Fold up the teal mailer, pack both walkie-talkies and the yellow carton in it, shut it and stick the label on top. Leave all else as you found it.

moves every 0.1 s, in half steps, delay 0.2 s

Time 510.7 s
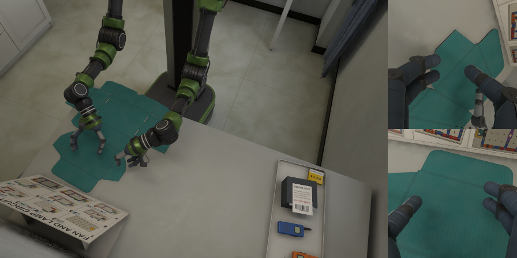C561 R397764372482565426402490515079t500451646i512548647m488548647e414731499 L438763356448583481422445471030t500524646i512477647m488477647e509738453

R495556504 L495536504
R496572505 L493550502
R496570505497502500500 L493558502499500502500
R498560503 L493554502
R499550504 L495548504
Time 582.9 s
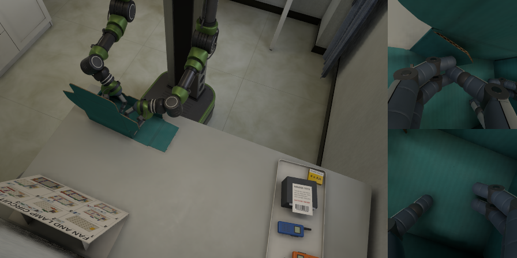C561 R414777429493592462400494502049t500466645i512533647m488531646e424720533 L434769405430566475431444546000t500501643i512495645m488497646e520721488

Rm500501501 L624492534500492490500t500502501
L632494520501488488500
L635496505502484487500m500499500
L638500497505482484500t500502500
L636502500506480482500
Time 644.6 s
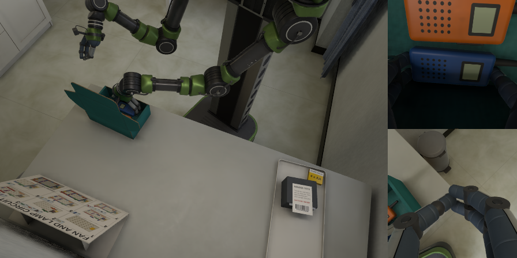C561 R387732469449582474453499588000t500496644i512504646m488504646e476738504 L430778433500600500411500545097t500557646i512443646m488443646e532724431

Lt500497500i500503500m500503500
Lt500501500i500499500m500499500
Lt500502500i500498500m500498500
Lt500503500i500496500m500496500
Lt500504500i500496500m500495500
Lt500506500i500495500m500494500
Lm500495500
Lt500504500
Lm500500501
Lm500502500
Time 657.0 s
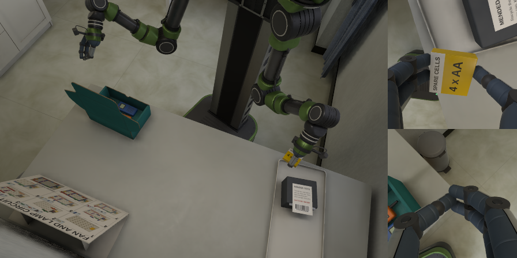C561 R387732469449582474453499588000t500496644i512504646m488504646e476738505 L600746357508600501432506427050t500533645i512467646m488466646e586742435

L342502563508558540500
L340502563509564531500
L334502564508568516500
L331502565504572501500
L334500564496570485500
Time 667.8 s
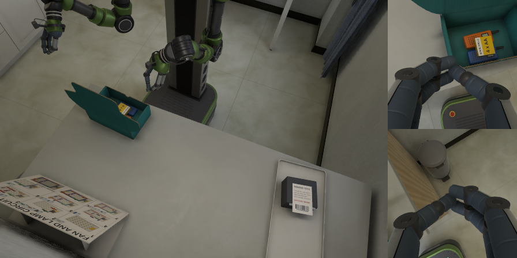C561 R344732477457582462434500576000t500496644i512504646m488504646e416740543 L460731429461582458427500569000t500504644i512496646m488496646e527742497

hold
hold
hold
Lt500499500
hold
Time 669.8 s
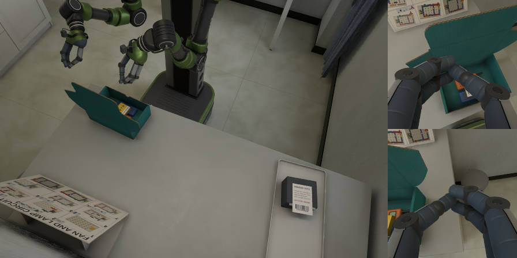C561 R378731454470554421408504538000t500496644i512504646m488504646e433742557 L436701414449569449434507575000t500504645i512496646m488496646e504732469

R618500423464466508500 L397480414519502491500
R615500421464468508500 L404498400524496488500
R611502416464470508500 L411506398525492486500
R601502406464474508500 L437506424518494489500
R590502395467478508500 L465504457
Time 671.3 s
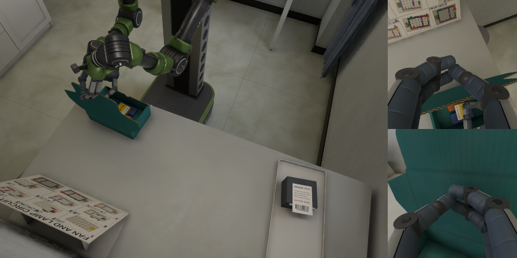C561 R416731414497509400400500503000t500496644i512504646m488504646e428742551 L411698392456581461434500575000t500504644i512495646m488495646e485713449

R500500500 Lt500498500i500503499m500502499
R499500502
Li500502499m500502499
Lt500499500
Li500501500m500501500
hold
hold
Lt500500499
Lt500500499
hold
Lt500498500i500502499m500502499
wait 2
Lt500499500m500501500
Li500501500
Lt500500499
Lt500500499
Lt500500499i500501499
Lt500499500i500502499m500502499
Lt500498500
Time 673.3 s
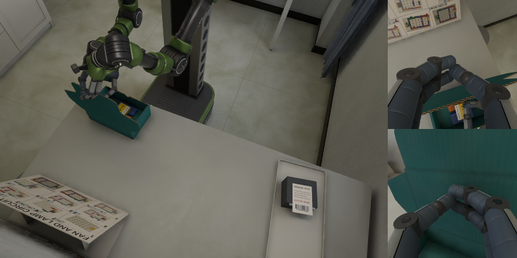C561 R416731414497509400400500503000t500496644i512504646m488504646e428742551 L411698392456581461434500575000t500504645i512496646m488496646e485713449

hold
hold
Lt500499500i500501500m500501500
hold
hold
Lt500501500i500501499m500501499
hold
Lt500500499
Lt500498499
Li500502499m500502499
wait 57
L504522505
L505546506
L506568509
R500498500 L506572512
R495498489 L512554524
R490498480 L520530537
R492500484 L528508553499500502500
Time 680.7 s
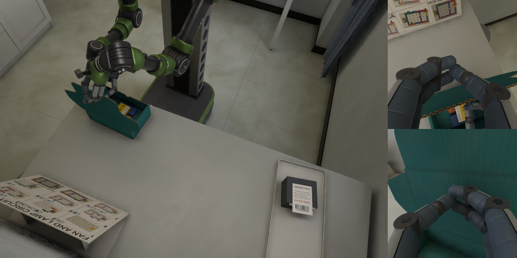C561 R416731414497509400400500503000t500496644i512504646m488504646e428742551 L412707394456581461434500575000t500504645i512496646m488496646e489719454

R498500496 L534498565498500503500
R506502509 L537494574496500505500
R508500516 L539496578496500505500
R510502517 L539504578492500507500
R510506517 L539514576491500508500
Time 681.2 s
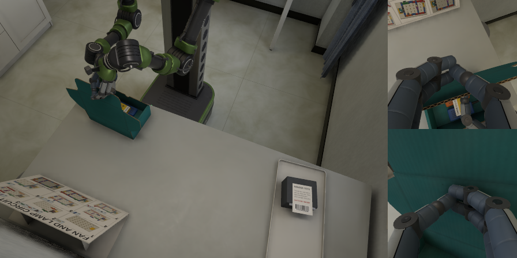C561 R415731413497509400400500503000t500496644i512504645m488504646e427742550 L417709404454579460434500575000t500504645i512496646m488496646e494726462

R509510514t500501500 L538526573488500513500
R507514510t500501500i500501501m500499500 L538534570485502517500
R504520505 L534548562482502521500t500493497i500506497m500507497
R501526498t500501500 L530560554481500523500t500486493i500512495m500513494
R496534492 L522574538479500525500t500485492i500513494m500515493
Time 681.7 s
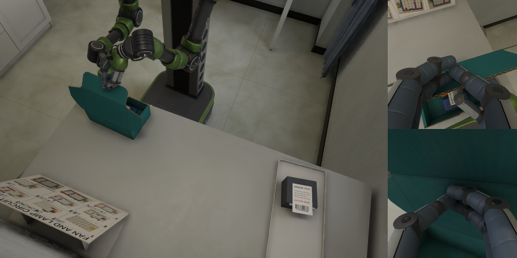C561 R417733416497509400400500503000t500495644i512501644m488504646e429742553 L425713418447571454434500575000t500504645i512496646m488495647e505736477

R494542488t500500499i500503502 L513582522479500525500t500489494i500510495m500512494
R492550484 L503586502479500525500t500494497i500507497m500508497
R492554484i500503501 L495582486481500523500t500493497m500508497
R494544488 L493562482t500492496i500508496m500508496
Lt500494497i500506497m500506497
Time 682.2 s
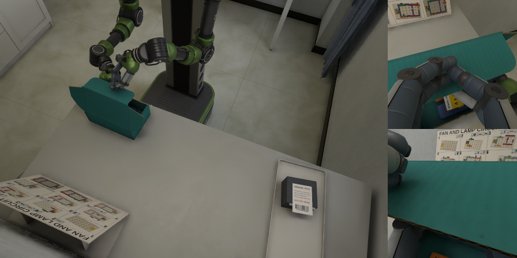C561 R417740415497509400400500503000t500495644i512502645m488504646e428742552 L427725423437556446434500576000t500502644i512497646m488497646e521741496

L498524493496498502500t500496498i500504498m500503499
Lt500498499i500502499m500501500
Lt500501500i500500499m500499500
Lt500502500i500499500m500499500
Lt500501500i500501500
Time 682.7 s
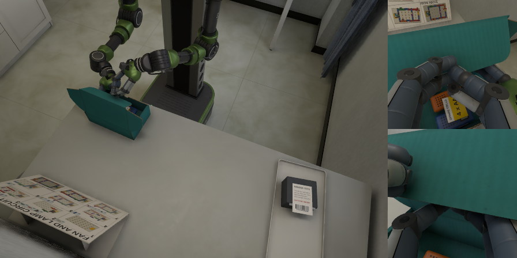C561 R416745413497509400400500503000t500495644i512504645m488504646e428742551 L426731421435550443434500575000t500503644i512496646m488497646e524742499

Rt500501500 Lt500500499i500501500m500501500
Ri500500501 L503496500
L514472508t500508501i500492501m500492501
R502498507 L529446518t500522502i500479502m500483501
R512498538t500492502i500507501m500508501 L543424526t500533502i500473502m500470501
R524498575t500479503i500516501m500520502 L553418526t500526500i500470500m500477500
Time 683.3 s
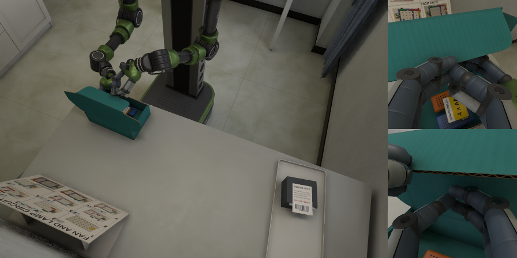C561 R416745413497509400400500503000t500495644i512504646m488504646e428742551 L427730421435550443434500575000t500508644i512495646m488493647e524742499

R534500606t500474502i500529501m500524501 L575432510500498500500i500476498m500482499
R533496618t500475500i500525500m500525500 L597452489500494500500i500481498
R495490608508502493500t500484499i500518499m500517499 L616474471500490500500i500494500
R453482592515504486500 L620492454503488500500i500502501
R414476576521506481500 L607518439508488496500t500499500i500505501
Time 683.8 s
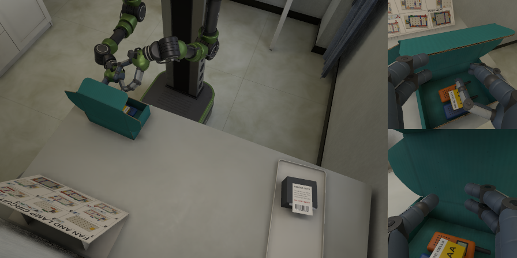C561 R420745429497510401400500504047t500467646i512531647m488530647e434740568 L440717423436550442433500574060t500538645i512458646m488464647e525742500

R396474565526508482500 L587542425514492495500i500504500
R384472547527506483500 L563566414522496494500
R376470523529502487500 L543582408526502495500
R372470495531498488500 L518582401528506496500i500501500
R374470469533492492500 L495574395527510500500
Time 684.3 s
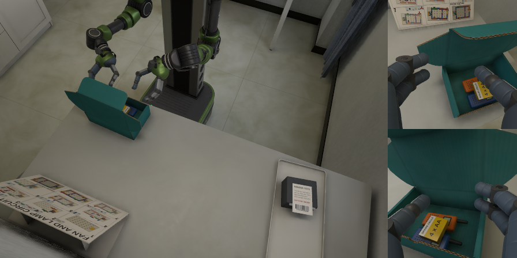C561 R404741442495524403401510508058t500462646i512537647m488536647e438740565 L458723410440556443429496570058t500538645i512462646m488463647e525742495

R385472443539488494500 L468550392525516503500
R400474420544482495500 L448528395521520505500
R424480397550478492500 L452508423
R450484389553478489500 L466500458
R486488408541482491500 L473498493
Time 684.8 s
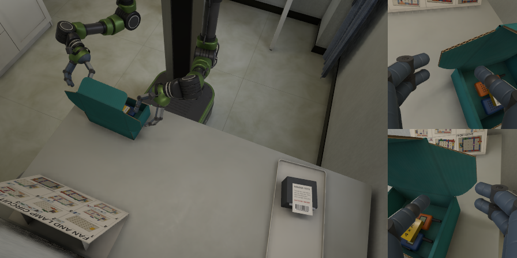C561 R382736434504547412401515503058t500462646i512537647m488536647e416740539 L454735390435564459436483575058t500538645i512463647m488463647e520737474

R519490437 L469496512
R540494462511496498500 L459498522500500500500
R548496475504502501500t500501500i500499500m500499500 L457498525500498500500t500499500i500501500m500501500
R541496488501516498500m500499500 L467498525502486501500
R530498500500530497500m500500499 L481498523503470502500
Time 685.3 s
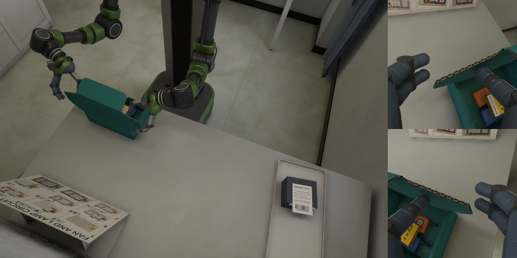C561 R381735419514564425402519498058t500462646i512537647m488536647e406735524 L447735388434564462438482576058t500538645i512463647m488463647e518737473

R520498510499542494500m500501500 L495498521504458505500
R517496515499548494500i500501500 L501496523504452505500t500501500i500499500m500499500
R518496516498552496500t500499500 L501496523504448505500
R519496514498552496500m500498500 L501496523502448504500
R521498513498552499500 L498498523500448503500m500501500
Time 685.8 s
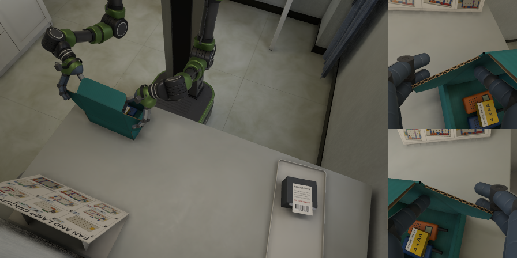C561 R386735419499565424404521519058t500462646i512537647m488539647e414739531 L444735392442564450423479561057t500537645i512463647m488463647e519740483

R522498511498552499500t500498500i500501500m500498500 L495498524499448502500t500501500i500499500m500501500
R525498511500554500500 L494498525499448502500
R526498509499554502500 L491498526498448499500t500501500
R531498508499554502500 L486498529498448499500
R536498504499552502500t500501500i500499500 L478498531498448499500t500499500i500501500
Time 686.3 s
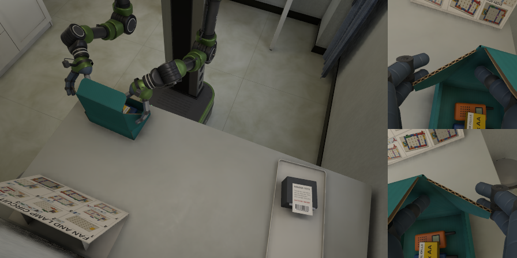C561 R389735421474565428416522550059t500462645i512537646m488538647e423741540 L444735396462565434408478531059t500538645i512463646m488462647e521741494

R543498499497550500500t500501500m500498500 L472496532499450502500m500502500
R544496498497544500500t500503500i500496500m500499500 L469496532498456503500t500497500i500504500m500501500
R536498499t500505499m500495499 L477496525498470503500t500495500m500505500
R523498502498514499500t500510498i500492499m500490499 L487498518498486503500t500490499i500508499m500510499
R511498505498502499500t500514497i500490498m500486498 L496498512500498503500t500486497i500510498m500514498
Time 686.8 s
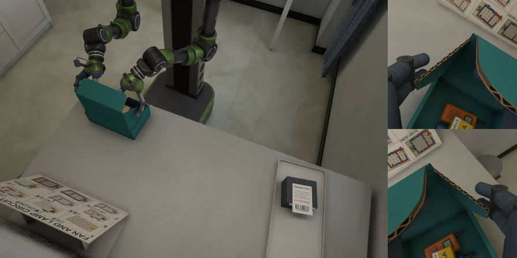C561 R395735421452564440437522574056t500464645i512536647m488539647e427742544 L440735401485564425402478500056t500536645i512464647m488461647e521742497

R505498506498496499500t500508499i500494499m500490499 L503500510500506503500t500492498i500506499m500510498
R504500508498492499500t500509498i500492499m500488498 L503498510500508503500t500491498i500509499m500513498
R504500508498490499500t500503500i500496500m500492499 L504500508499510502500t500497500i500504500m500508499
R504500508498488499500t500504499i500495499m500491498 L504500508499510502500t500496499i500505499m500509498
R504500508498488499500t500499501i500499500m500496499 L505500506500512500500t500500501i500501500m500505499
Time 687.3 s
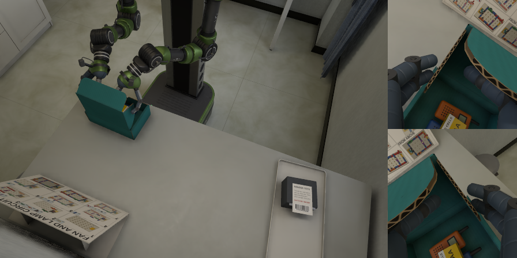C561 R397735422452564440438523575031t500479643i512525645m488529646e427742545 L439735403485564424403476499031t500521643i512476645m488471646e522742498

R503500510498486499500t500502500i500498500m500494499 L505500506502514501500t500498500i500502500m500506499
R501500508498486499500t500499500i500501500m500497499 L505500506502516501500t500501500i500499500m500503499
R501500508498484499500t500502499i500499500m500495499 L504500508500516503500t500498499i500501500m500504499
R502500507498484499500t500499500i500501500m500497499 L504500508499514502500t500501500i500499500m500503499
R502500507500486500500t500501500i500499500m500496499 L502500507498514499500t500499500i500501500m500504499
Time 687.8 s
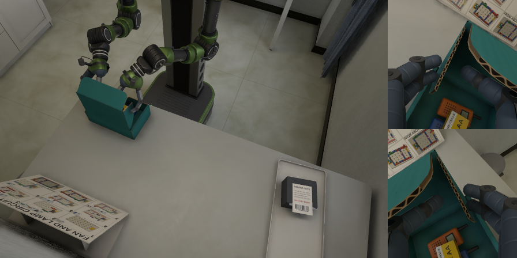C561 R398735423458564435432524569027t500480643i512522645m488525646e427742547 L440735404478564426403476508026t500520643i512478645m488474645e524742499

R504500505502486501500t500499500i500501500m500498499 L504502505500514497500t500501500i500499500m500503499
R504500505503486502500t500501500i500499500m500496499 L504502505501514496500t500499500i500501500m500504499
R502500504502484504500t500499500i500501500m500498499 L504502505501516496500t500501500i500499500m500503499
R502502504504480505500t500501500i500499500m500496499 L502502504499520494500t500499500i500501500m500504499
R502502504504476505500t500499500i500501500m500498499 L502500504498524493500t500501500i500499500m500502499
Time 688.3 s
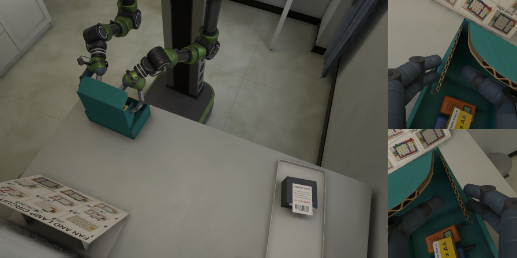C561 R398736424464564432425523562026t500481642i512522645m488525645e427742547 L440736404472564428404477517026t500519642i512478645m488475645e524742500

R501502506507470508500t500501500i500499500m500496499 L502502504497530490500t500499500i500501500m500504500
R501500506506466509500t500499500i500501500m500498499 L504500505495532489500t500501500i500499500m500502500
R501498506504474508500t500501500i500499500m500496499 L502500504496526492500t500499500i500501500m500504500
R502498504t500502499i500498499m500495499 L503498502498516496500t500498499i500502499m500505498
Rt500508498i500492499m500489498 L500498503t500491498i500508499m500511498
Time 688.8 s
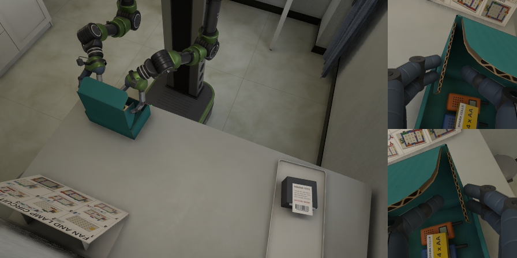C561 R398736424473565429414518548026t500480642i512522645m488525645e425742545 L440736405463564433408482534026t500519642i512478645m488475646e524742498

Rt500508498 Li500509499
R502498501500498500500t500507499i500493499m500490498 Lt500493499i500508499m500510498
Rt500505500i500493499m500491499 Lt500495499i500508498m500509498
Rt500504500i500493499m500492499 Lt500496499i500507498m500508498
Rt500504500i500493499m500493499 Lt500496500i500507499m500507499
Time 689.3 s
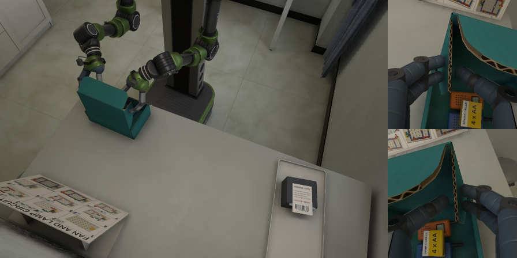C561 R398736425476565428412516544011t500489641i512516644m488517644e425742545 L440736405461565434409484538009t500510641i512484644m488484644e523742498

Rt500504499i500493498m500493498 Lt500497500i500507499m500506499
Rt500504499i500493498m500493498 Lt500497500i500507499m500505499
Rt500504499i500493498 Lt500496499i500508498m500506498
Lt500495498m500506498
Rt500504499i500493498m500494499 Lt500495498i500508497m500507498
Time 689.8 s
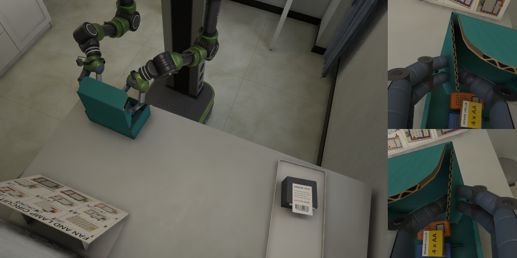C561 R398736424476565428412516544001t500494641i512512644m488511644e425742545 L440736405461565434409484538001t500506641i512488645m488489644e523742498

Rt500505499i500492498
Rt500505498m500493498 Lt500495498i500509497
Rt500506497i500491497m500492497 Lt500494498
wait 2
R508506513488500506500t500506498i500491497 L505506514489502505500m500507498
R513514522477500511500 L509512524477502511500i500510497
R518520533467500515500 L514520535467502515500t500494497
R520522537463500517500t500507497i500490496m500491497 L516522539463500517500t500493497i500510496m500508497
R517526537460500518500 L517526537460500518500
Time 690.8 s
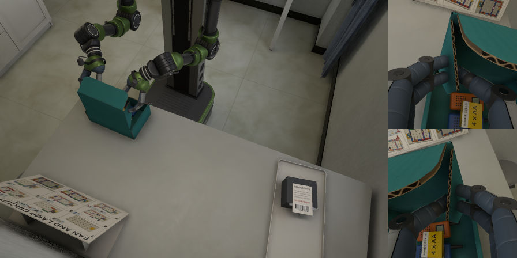C561 R399737426474559424411516543000t500494642i512512645m488511645e428742552 L441737406459560431410484540000t500506642i512488646m488489645e528742504

R517530535460500518500 L516530536460500518500i500511496
R516538536464500516500 L516536536464500516500
R516544539469500515500m500492497 L517542537469500515500
R515550541473500513500 L520550537473500513500
R512554538477500511500 L522554534476500512500
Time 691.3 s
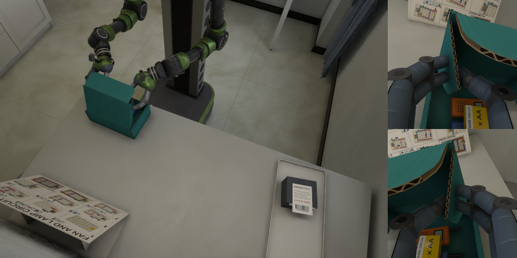C561 R402742432469535412409517539000t500494642i512512645m488511645e435740569 L444742413453536419412484544000t500506642i512488646m488490645e539740518

R503554537479502509500 L527554525479500509500
R492550534481502509500 L531550515481498509500
R489536525 L527536507
Ri500493498m500491497
L507510500497500500500t500492496i500506497
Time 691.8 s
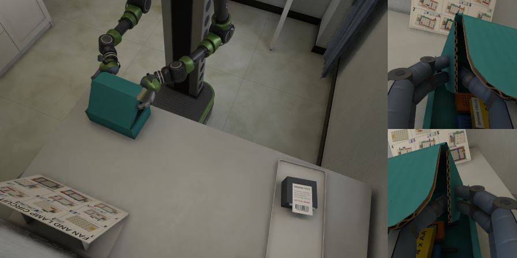C561 R403750439467519408408516537000t500494642i512509644m488511645e438738577 L448751418451520415413484546000t500506642i512491645m488490645e544738525

Rt500508496i500495499m500490496
hold
hold
R500502500t500507497i500496499m500491497
Rt500502499i500499499m500497499
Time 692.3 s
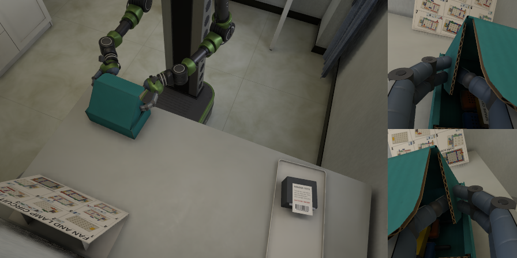C561 R402752440466517408408515537000t500494642i512508645m488512646e439738577 L450752418451517414413485547000t500506642i512492644m488489645e544737526

Rt500499500i500501500m500501500 L500500500
Rt500498500i500502500m500502500
R500500500t500497500i500503500m500503500 Li500505499m500510497
Rt500496500i500504500m500504500
Rt500492502i500507501m500505500
Rt500492502
Rt500493502i500505501m500502500
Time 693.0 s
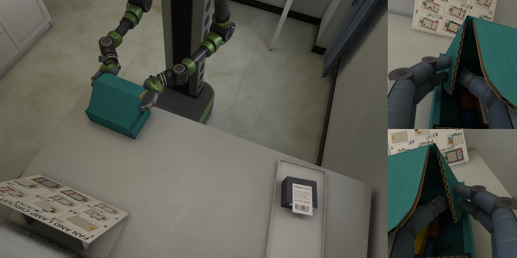C561 R402752440466518408408516537010t500488643i512514645m488517646e439738577 L450752418451517414413485547000t500506642i512492645m488489646e545737526

Rt500495502
Rt500497501
hold
R501498506
R504496525
R506492549
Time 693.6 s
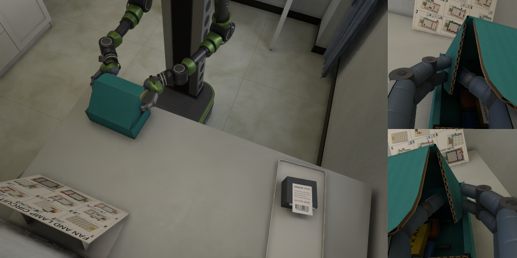C561 R402752440466518408408516537021t500480645i512518646m488519647e439738577 L450752418451517414413485546000t500506642i512492645m488489646e545737526

R508488570
R502484578501502498500t500504500i500497500m500496500
R466480574507508490500i500496500m500495500
R425474559511514481500t500504500m500495500
R399468513517510477500t500504500i500496500m500495500
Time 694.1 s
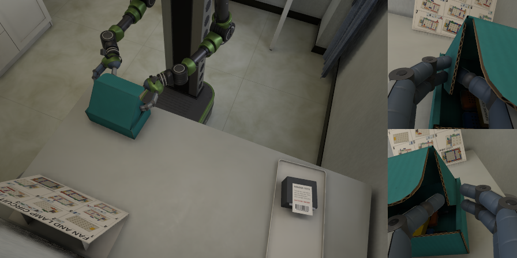C561 R402750452466519408409516537016t500483645i512516646m488516647e446734585 L450752418451517414413485547000t500506642i512492645m488489646e545737526

R395462460518502479500t500504500i500496500m500495500 Lt500491496m500511495
R406458411521490481500t500504500i500496500m500495500
R419458384526482485500t500504500i500496500m500495500
R438458368533476485500t500504500i500496500m500495500
R460460362542474484500t500505500i500496500m500495500
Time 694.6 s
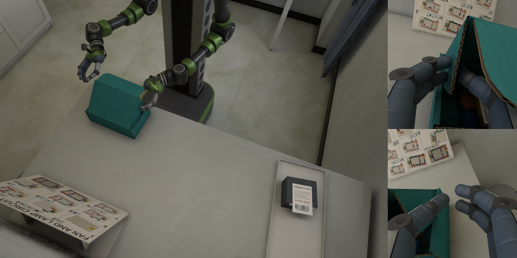C561 R384744445470534411411524540004t500489645i512511646m488509647e441740567 L450752418451517414413485546000t500506642i512492645m488489646e545737526

R505472368550470482500t500505500i500496500
R553484380557466480500i500496500
R593498397566466481500t500502499i500498500m500497499
R617504412571468480500t500507497i500495498m500494497
R625508421576474484500t500512494i500492496m500490495
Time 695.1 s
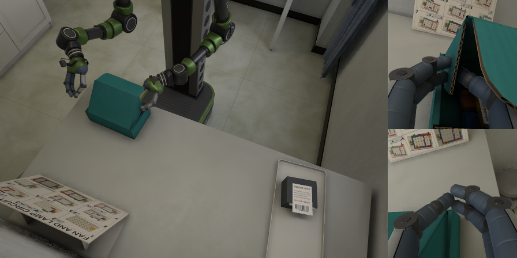C561 R386740420492564423407523529000t500494645i512506646m488505647e418740536 L450752418451517414413485546000t500506642i512492645m488489646e545737526

R624512432577480487500i500492496
R602520456558488493500t500503498i500498499m500496498
R576530484t500499500i500500501m500498500
R554540507t500501500 Li500504499
R541542518t500501500
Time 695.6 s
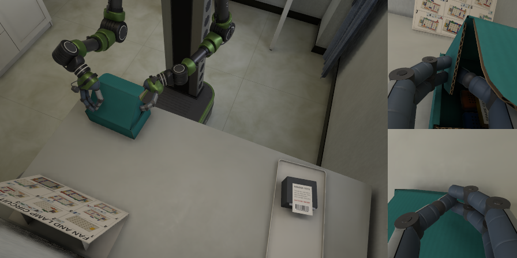C561 R408744409506590457405519526000t500496644i512505646m488503646e414732512 L450752418451518414413485546000t500506642i512492645m488489646e545737526

R528532516i500499499m500498499
hold
hold
Rt500502499
hold
